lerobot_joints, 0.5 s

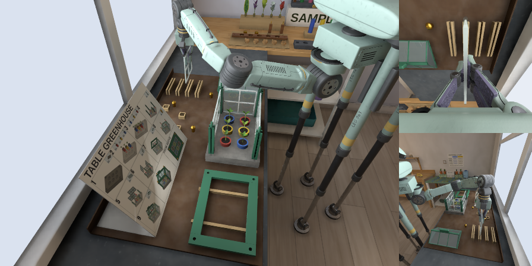R joints 3 102 73 75 -104 -102 37, 642 -417 181, -9 -15 -98, 87 -50 0, 3. Torso joints 617. Base. Camera 939 649 750, -22 -69 -69, -94 33 -2
{"j1.pos": 3.1, "j2.pos": 101.7, "j3.pos": 72.7, "j4.pos": 74.5, "j5.pos": -103.6, "j6.pos": -101.7, "j7.pos": 37.5, "grip.pos": 3, "t1.pos": 616.7, "forward.pos": 0.0, "left.pos": 0.0, "turn_left.pos": 0.0}

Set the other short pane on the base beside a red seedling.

{"j1.pos": 3.1, "j2.pos": 102.6, "j3.pos": 71.8, "j4.pos": 73.5, "j5.pos": -104.1, "j6.pos": -102.8, "j7.pos": 37.4, "grip.pos": 0, "t1.pos": 616.8, "forward.pos": 0.1, "left.pos": 0.0, "turn_left.pos": 0.0}
